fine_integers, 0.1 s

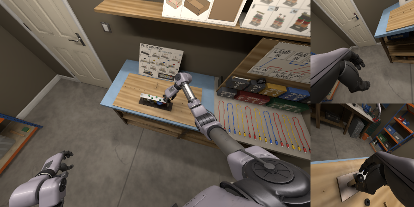R 529 -343 132, 1 -1 -100, 7 100 0, 31, tips 14 24 124, 22 70 126, 5 70 126, -11 40 66, -27 38 59. L 440 389 206, 0 0 -100, -100 0 0, 44, tips 15 -18 124, 23 -76 126, 5 -76 125, -13 -76 122, -34 -77 109. Base. Head -29 62. Camera 216 -32 871, 41 -23 -88, -49 -87 0
52856,-34286,13195,1026,31322,-79,3094,1448,2378,12433,2249,6956,12562,500,6989,12563,-1128,3989,6617,-2711,3789,5906,44040,38928,20619,-22192,22190,45,4369,1477,-1754,12429,2314,-7643,12563,500,-7604,12515,-1339,-7622,12175,-3432,-7688,10948,0,0,0,-5117,10811

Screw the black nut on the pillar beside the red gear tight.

52879,-34134,12789,-2291,31319,19,3108,1454,2369,12435,2214,6955,12563,500,7004,12569,-1147,3983,6558,-2729,3787,5864,44060,38941,20641,-22198,22203,34,4394,1440,-1689,12414,2351,-7635,12566,500,-7599,12519,-1364,-7603,12172,-3469,-7664,10949,0,1,0,-5104,10789
